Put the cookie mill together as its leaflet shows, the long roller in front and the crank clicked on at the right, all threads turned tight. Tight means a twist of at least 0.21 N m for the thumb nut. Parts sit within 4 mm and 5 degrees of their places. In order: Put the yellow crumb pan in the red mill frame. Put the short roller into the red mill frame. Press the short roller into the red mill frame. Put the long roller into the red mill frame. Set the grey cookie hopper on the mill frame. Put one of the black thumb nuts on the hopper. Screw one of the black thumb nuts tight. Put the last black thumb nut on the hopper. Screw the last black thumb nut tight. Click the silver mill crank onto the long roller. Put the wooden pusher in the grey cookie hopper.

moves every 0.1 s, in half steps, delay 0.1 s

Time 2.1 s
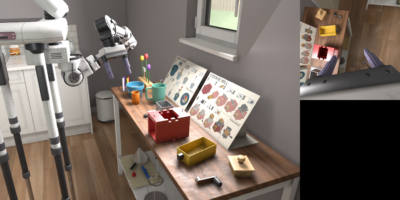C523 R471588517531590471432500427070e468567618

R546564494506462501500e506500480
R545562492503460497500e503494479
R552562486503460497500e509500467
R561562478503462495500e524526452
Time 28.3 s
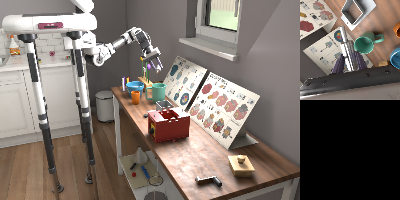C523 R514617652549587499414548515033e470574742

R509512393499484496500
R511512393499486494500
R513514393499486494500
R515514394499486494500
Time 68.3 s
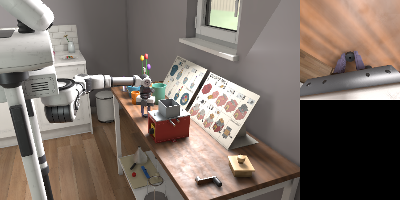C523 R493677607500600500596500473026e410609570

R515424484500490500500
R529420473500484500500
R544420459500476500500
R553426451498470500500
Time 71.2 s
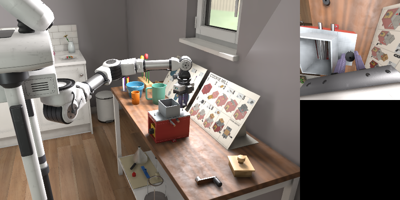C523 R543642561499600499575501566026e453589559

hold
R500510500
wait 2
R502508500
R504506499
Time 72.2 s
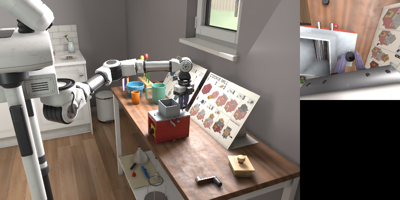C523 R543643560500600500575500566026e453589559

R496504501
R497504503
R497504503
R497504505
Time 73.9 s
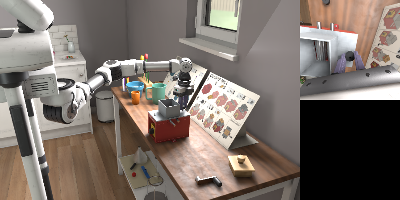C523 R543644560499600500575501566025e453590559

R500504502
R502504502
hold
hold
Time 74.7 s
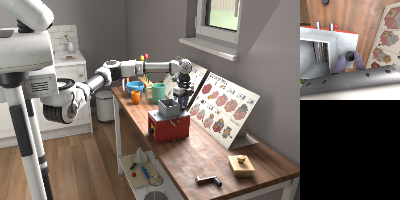C523 R543645560499600500579501561025e452591559

R502506500498606498500
R502506500498610498500
R504506499498610498500
R504506499498610500500
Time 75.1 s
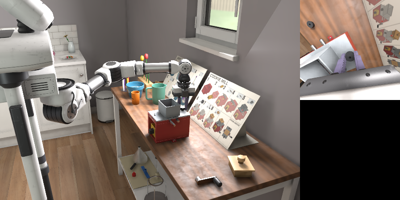C523 R543645560499600500600501491025e452592559

R504506499498610500500
R504506499498610498500
R504506499498610500500
R504506499498608500500
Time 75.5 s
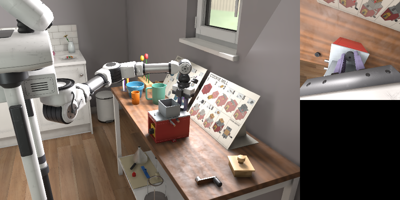C523 R543645560499600501562501422025e452593559

R504506499498608498500
R504506499498610498500
R504506499498610500500
R504506499498610500500
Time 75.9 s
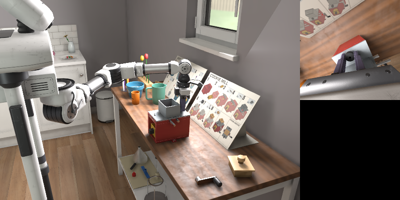C523 R543645560500600501488501401025e452594560

R503506497496610501500
R503506497496610501500
R503506497498610500500
R503504497498610500500
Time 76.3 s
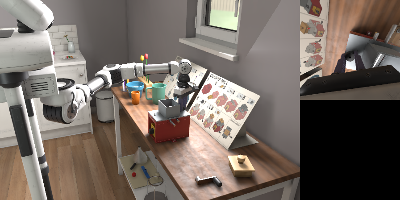C523 R543646560500600501420500440025e452595560

R503504497496610501500
R503504497496610501500
R503504497496610501500
R503504497498610500500
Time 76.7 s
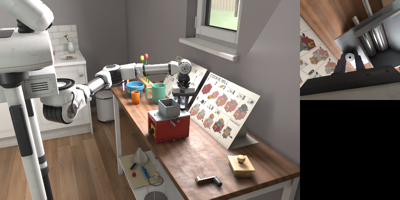C523 R543646560500600501401500515025e452596560

R503504497498610500500
R503504497498610500500
R503504497498610500500
R503504497498602500510
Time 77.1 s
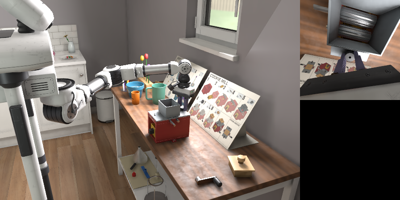C523 R543646560500600501442499582025e452596560

R502504498498566500500
hold
hold
hold
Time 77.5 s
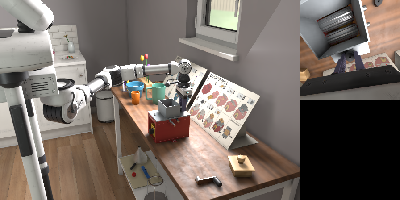C523 R543646560500600500478500597033e452597560

hold
R500500500500494500500
R500500500500458500500
R500500500500418500500e500502500
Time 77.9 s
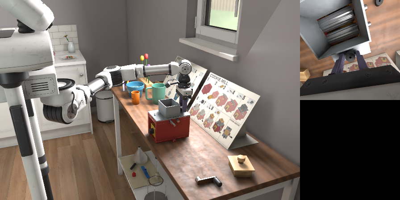C523 R543646560500600500472500596035e453597560

R500500500500398502500
R500500500500394502500
R500498500500394500500
R500498500502394500500
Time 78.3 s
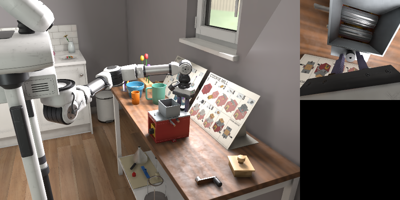C523 R543646560499600500415499552035e453596560

R500500500502394500500e502502502
R502500500500394500500
R500500500500394500500
R500502500500394502500
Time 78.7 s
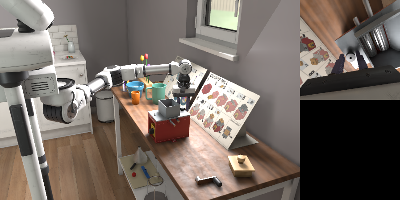C523 R543646560500600500403499476035e453596560

R500500500500394500500
R500500500502394500500
R500498500502394500500
R500498500500394500500
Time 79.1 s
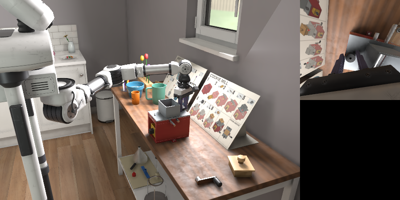C523 R543646560499600500448500415035e453595560

R500500500500394500500
R500500500500394502500
R500500500500394502500
R500500500502394500500e498500500
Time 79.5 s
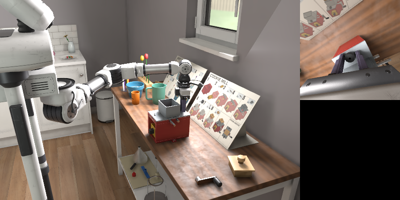C523 R543646560499600500524500403035e453594559

R500500500502394500500
R500500500500394500500
R500500500500394500500
R500500500500394502500
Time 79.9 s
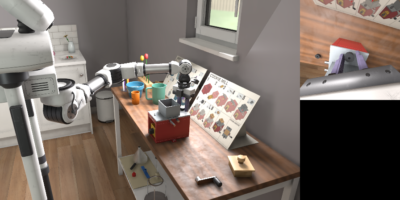C523 R543646560500600500585500448035e452593559

R500500500500394502500
R500500500502402500500
R500500500502438500500
R500500500500476500500
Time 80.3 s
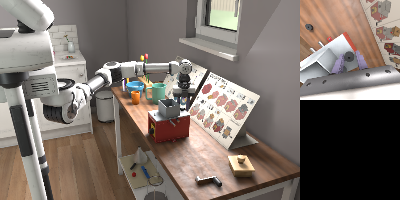C523 R543646560500600500598500518035e452591559

R500500500
hold
R500500500500502500465
hold
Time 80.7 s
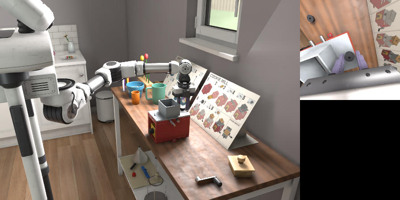C523 R543646560500600500597500522035e452591559

hold
hold
hold
hold
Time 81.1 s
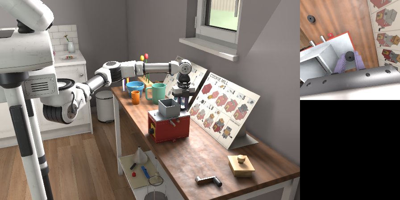C523 R543646560499600500598501522025e452591559

R502500500500506500500
R502500502500542500500
R502500502500584498500
R502500502500604498500
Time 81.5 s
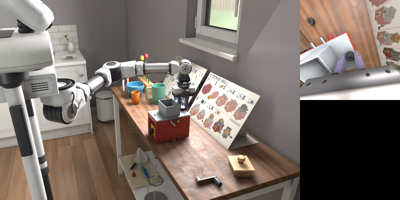C523 R543646560499600500600501501025e452592559

R504500501498606498500
R504500501498606498500
R504500501498608498500
R504500501498608498500
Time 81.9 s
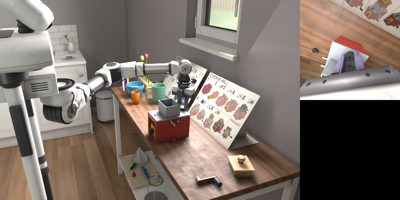C523 R542646560499600500572501431025e452593559

R504500499498608498500
R506500499498608498500
R506500499498608498500
R506500499498608498500
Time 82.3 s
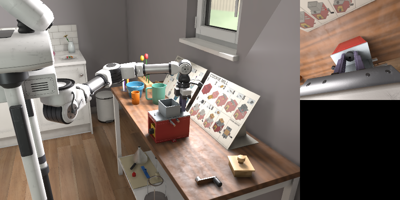C523 R542646560499600501502501400025e452594559

R506500499496608499500
R506500499496608499500
R505498497496608499500
R505498497496608499500
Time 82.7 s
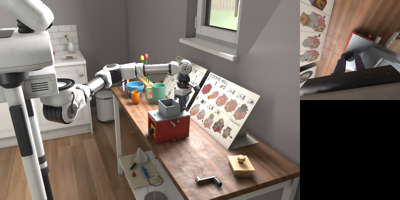C523 R542646560499600501431500428025e452595560

R505498497496608499500
R503498497496608499500
R503498497496608501500
R503498497498608500500
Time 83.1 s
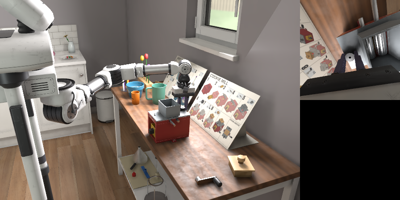C523 R543646560499600501400499498025e452596560

R503498495498608500500
R503498495498608500500
R503498495498608500500
R502498498496608501500
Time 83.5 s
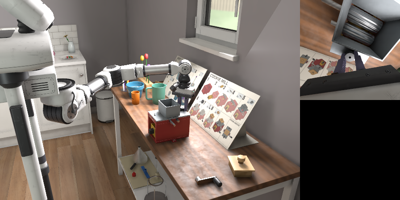C523 R543646560500600501428499569025e452596560

R502498498496600501510
R502498498498564500500
hold
hold
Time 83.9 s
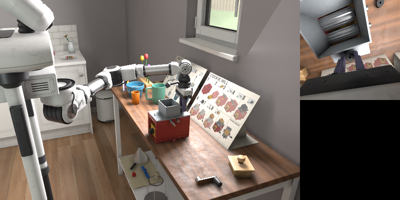C523 R543646560499600500476499597025e453597560

hold
hold
R500500500500494500500
R500500500500458500500
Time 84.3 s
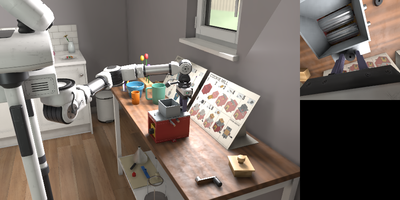C523 R543646560499600500477500597035e453597560

R500500500500418500500e498502500
R500500500500398500500
R500500500500394502500
R500500500500394502500
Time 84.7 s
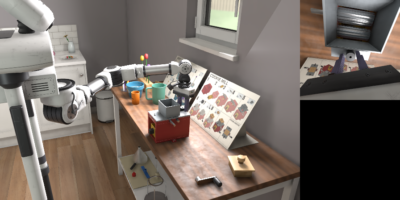C523 R543646560499600500420500560035e453596559

R500500498502394500500
R500500500502394500500e500504502
R500500500500394500500
R500500500500394500500
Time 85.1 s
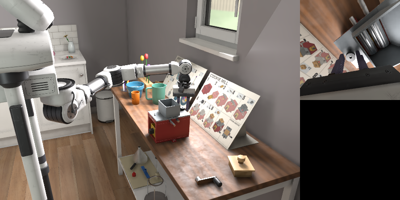C523 R543646560499600500401499486035e453596560

R500502500500394500500
R500500500502394500500
R500500500500394502500
R500498500500394500500
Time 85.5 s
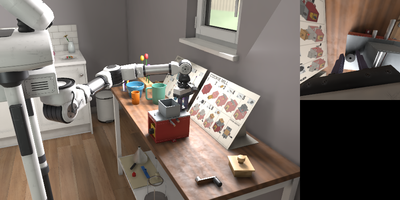C523 R543646560499600500440499420035e453596560

R500500500500394500500
R500500500502394500500
R500500500502394502500
R500500500500394502500
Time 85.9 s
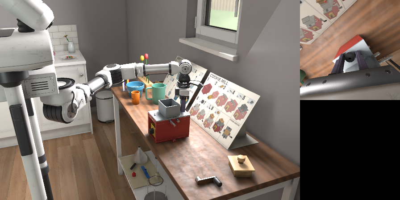C523 R543646560499600500514500401035e453594560

R500500500500394500500
R500500500502394500500
R500500500502394500500
R500500500500394500500e500502500
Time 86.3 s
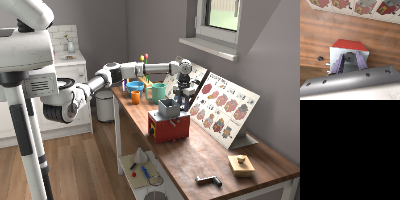C523 R543646560500600500580500440035e452593559

R500500500500394500500
R500500500500394502500
R500498500500402502500
R500500500500438500500
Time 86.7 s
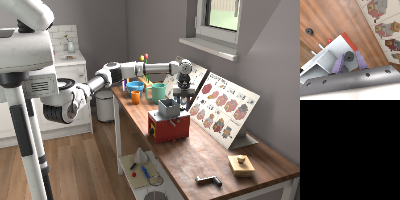C523 R543646560499600500599501512035e453592559

R500500500500476500500
hold
hold
R500500500500502500465
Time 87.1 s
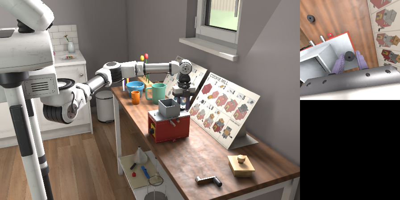C523 R543646560499600500597501523035e453592559

hold
hold
hold
hold
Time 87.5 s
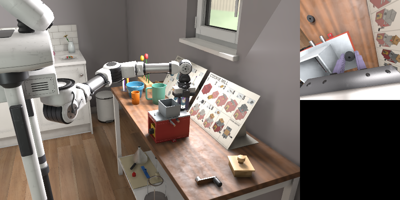C523 R543646560499600499598501522025e452592559

hold
R502500502502506500500
R502500502500542498500
R502500502500584498500
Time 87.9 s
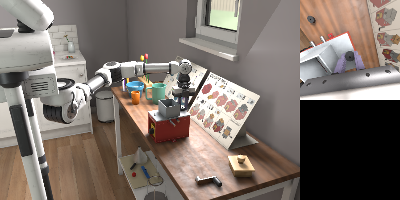C523 R543646560499600500600501510025e452592559

R502500502500604498500
R504500499500606498500
R504500499498606498500
R504500501498608498500
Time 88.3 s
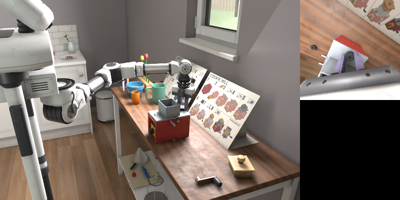C523 R542646560499600500584501446025e452593559

R504500501498608498500
R504500501498608498500
R506500499498608498500
R506500499498608498500
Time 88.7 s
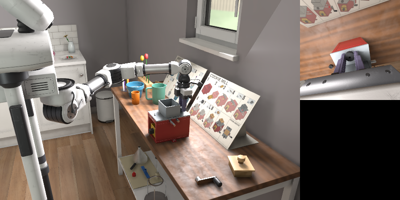C523 R542646560499600501512501401025e452594560

R506500499496608499500
R506500499496608499500
R506500499496608499500
R505500497496608499500
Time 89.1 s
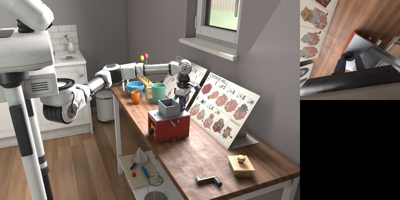C523 R542646560499600501438500422025e452595560

R505500497496608499500
R505500497496608499500
R503498497496608501500
R503498497498608500500
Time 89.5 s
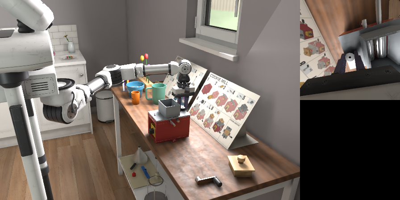C523 R543646560499600501401499489025e452596560

R503498497498608500500
R503498495498606500500
R503498495496606501500
R503498495496608501500
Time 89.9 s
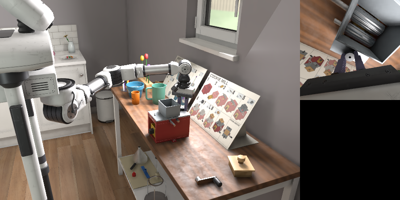C523 R543646560500600501421499562025e452596560

R502498498498608500500
R502498498498602500510
R502498498498564500500
R502498498498524500500
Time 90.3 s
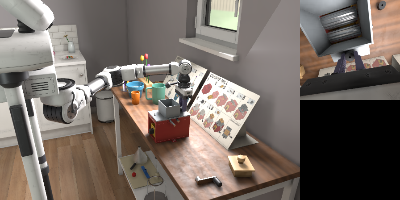C523 R543646560499600501476499597025e453597560

hold
R500500500500494500500
R500500500500456500500
R500500500500416500500e498504500
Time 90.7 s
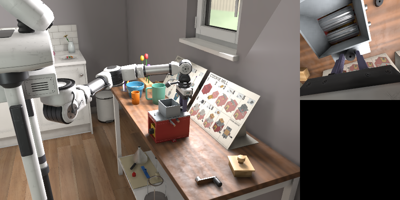C523 R543646560499600500465500594035e453597560

R500500500500398500500
R500502500500396500500
R500500500500394500500
R500500500500394502500
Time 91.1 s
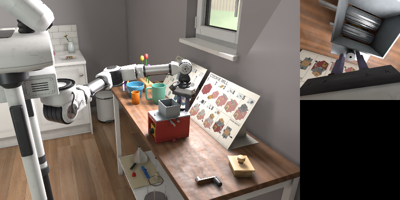C523 R543646560500600500410500543035e453597560

R500500500500394502500
R500500500502394500500
R500500500502394500500e500504502
R500500500500394500500
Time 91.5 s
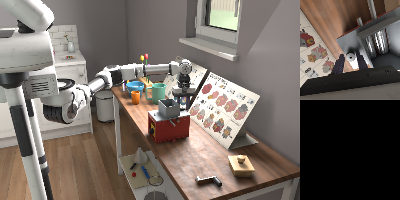C523 R543646560499600500403499476035e453596560

R500500498500394500500
R500500500502394502500
R500498500502394500500
R500500500500394500500
